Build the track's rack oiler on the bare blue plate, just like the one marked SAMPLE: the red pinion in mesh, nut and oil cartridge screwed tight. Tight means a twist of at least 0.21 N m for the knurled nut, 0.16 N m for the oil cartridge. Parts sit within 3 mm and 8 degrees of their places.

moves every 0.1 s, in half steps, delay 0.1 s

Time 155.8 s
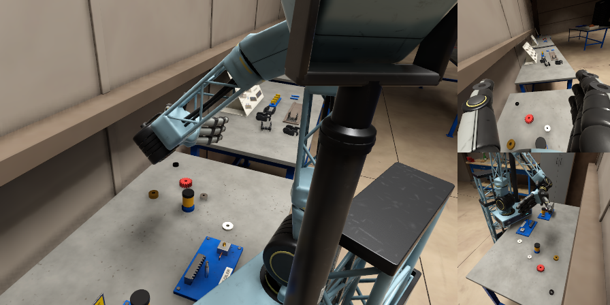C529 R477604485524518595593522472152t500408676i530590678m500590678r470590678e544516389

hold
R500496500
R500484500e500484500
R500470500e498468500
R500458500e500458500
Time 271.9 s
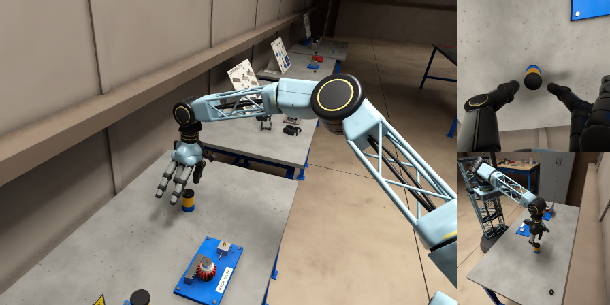C529 R472667486499600499451499413054t500460676i530625657m500537677r470624657e566565428

R498502502502500500500
hold
hold
hold
R498512500
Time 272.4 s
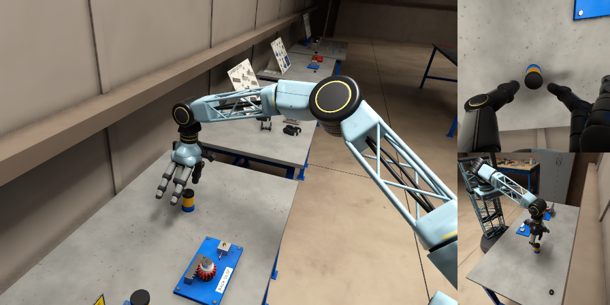C529 R472667487499600500451500413054t500460676i530625657m500537677r470624657e566565427

R498526500
R498532500
R498528500
R500524500
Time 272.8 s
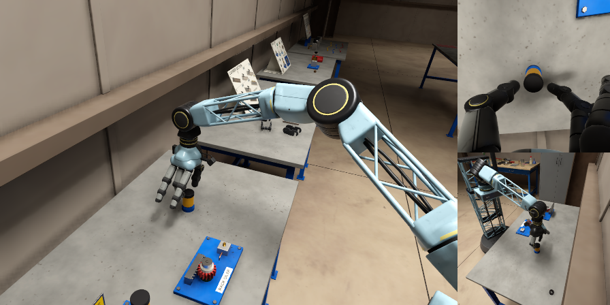C529 R471672487499600500451500413054t500460676i530625657m500537677r470624657e564568428

R500518500
R500508500
R500502500
hold
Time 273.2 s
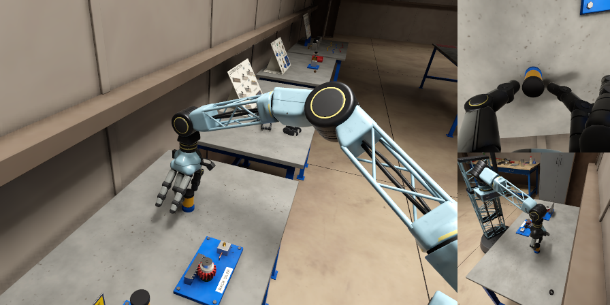C529 R471676486499600500451500413054t500460676i530625657m500537677r470624657e564569428

hold
Rt500502500m500499501
Rt500505500m500496501
Rt500505500
Rt500506500m500495500
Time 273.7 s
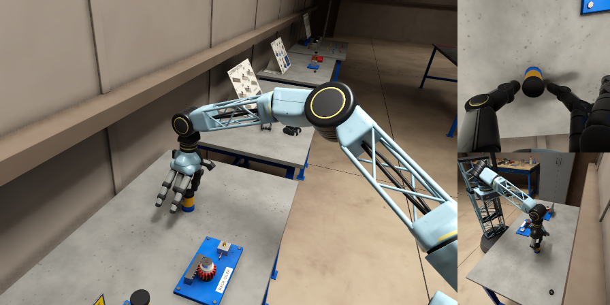C529 R471676487499600500451500413050t500462676i530625657m500536678r470624657e564569429

Rt500506500m500494500
Rt500506500m500494500
Rt500506500m500494500
Rt500503499i500499501m500495498
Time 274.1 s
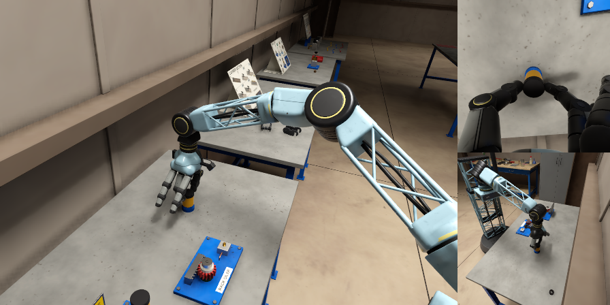C529 R471676487499600500451500413040t500468676i530625657m500531679r470624657e564569428

Rt500508498i500494505m500487496r500495505
Rt500513496i500493506m500479493r500493506
Rt500514495i500492506m500479493r500493506
Rt500515495i500492506m500478493r500490508
